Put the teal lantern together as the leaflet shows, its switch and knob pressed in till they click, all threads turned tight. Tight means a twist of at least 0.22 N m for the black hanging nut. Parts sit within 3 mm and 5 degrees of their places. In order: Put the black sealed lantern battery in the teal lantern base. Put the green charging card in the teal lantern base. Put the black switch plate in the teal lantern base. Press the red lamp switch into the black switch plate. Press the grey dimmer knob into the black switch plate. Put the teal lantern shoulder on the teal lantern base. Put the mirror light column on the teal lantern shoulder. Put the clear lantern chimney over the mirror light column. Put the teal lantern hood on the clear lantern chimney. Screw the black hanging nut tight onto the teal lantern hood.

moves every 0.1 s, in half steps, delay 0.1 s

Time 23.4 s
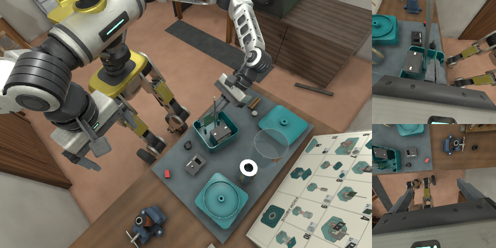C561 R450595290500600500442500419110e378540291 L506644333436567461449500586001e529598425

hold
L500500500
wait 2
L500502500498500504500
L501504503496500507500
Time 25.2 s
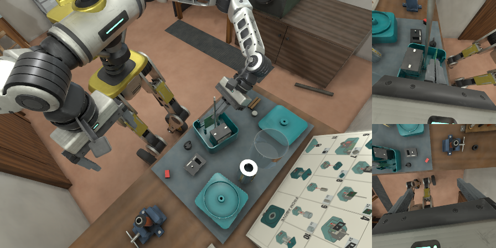C561 R450595290500600500442500419110e378540291 L507647333435566462449499586001e529599424

L501508498
L498512499
L498512499
L499510502
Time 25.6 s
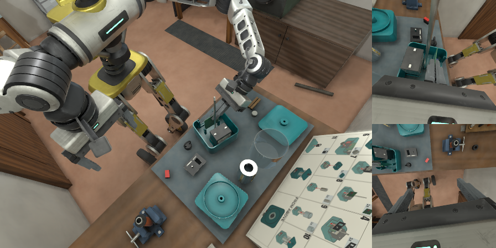C561 R450595290500600500442500419110e378540291 L507649333435566462449499586001e529600423

L499510502
L500512500
L500512500
L500510500
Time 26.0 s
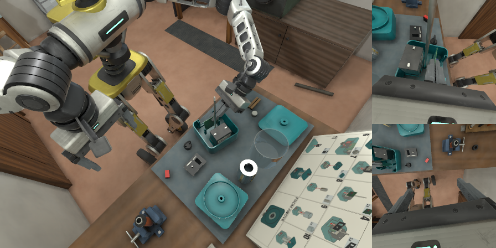C561 R450595290500600500442500419110e378540291 L507652333435566462449499586001e528601423

L500510500
L500510500
L500512500
L500512500
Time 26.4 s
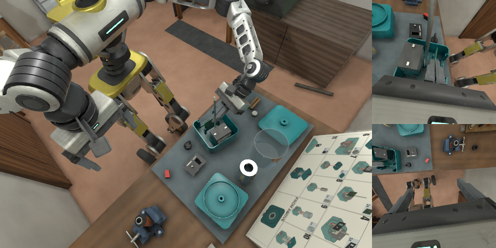C561 R450595290500600500442500419110e378540291 L507654333436566462449500586001e528602423

L500510500
L500510500
L500510500
L500508500
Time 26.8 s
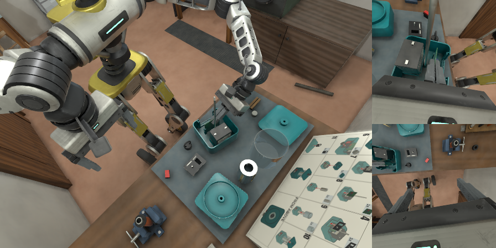C561 R450595290500600500442500419110e378540291 L507657333435566462449499586001e528603423

L500504500
hold
hold
L500504500501500498512
hold
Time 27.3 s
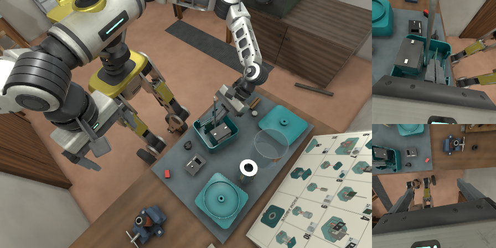C561 R450595290500600500442500419110e378540291 L507657333435566462449500586001e528604423

L500502500500500500500
hold
hold
hold
L504496502
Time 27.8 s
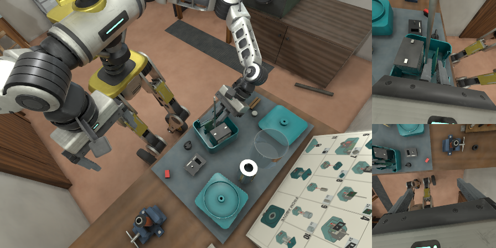C561 R450595290500600500442500419110e378540291 L507657333436567462449500586013e528604423

L507492504
L512488507
L515482510
L511474513500498500500
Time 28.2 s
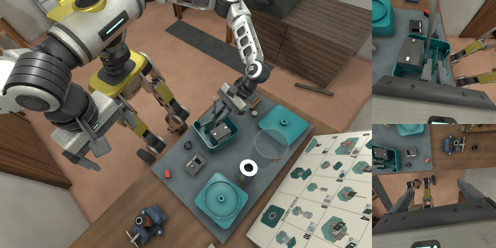C561 R450595290500600500442500419110e378540291 L509654335436567462449500586013e528602424

L501464514501498498500
L479452514504496497500
L456442515504494497500
L438434515505490496500e511448531
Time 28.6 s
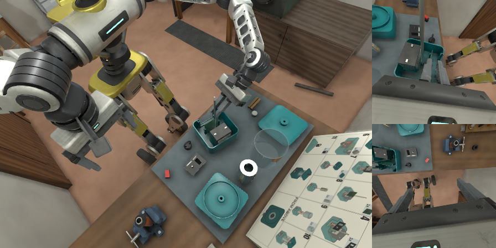C561 R450595290500600500442500419110e378540291 L505644338438568461446499584013e530596430

L425428512506488497503
L417430510507486495500
L416434505508484493504
L413444497510480494500
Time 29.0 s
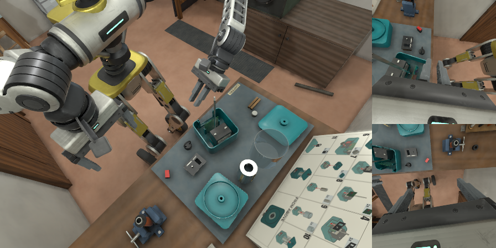C561 R450595290500600500442500419110e378540291 L487629340446573459437498578020e531582433

L414458486513476493504
L427486468516472491500e473416427
L443514449518468487500e461422407
L469542434518466487500e454448399
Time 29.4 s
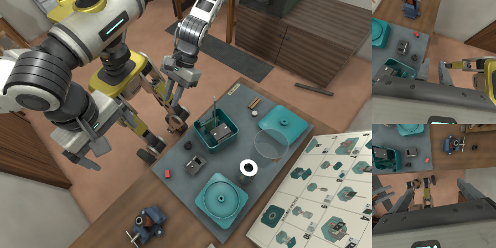C561 R450595290500600500442500419110e378540291 L471626333461582458422495563024e526565418

L496562426517468489500
L518572424515472490500
L532574422512474490500
L541572422512474490500
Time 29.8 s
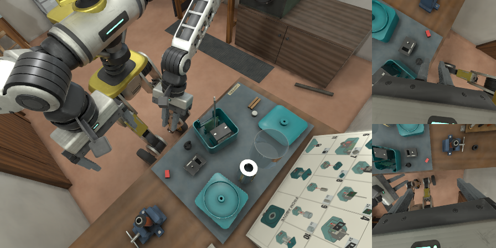C561 R450595290500600500442500419110e378540291 L473640316477589461410496544024e516566398

L548568423512476490500
L550560427509480491500
L548550435508482493500
L536534453506486497500
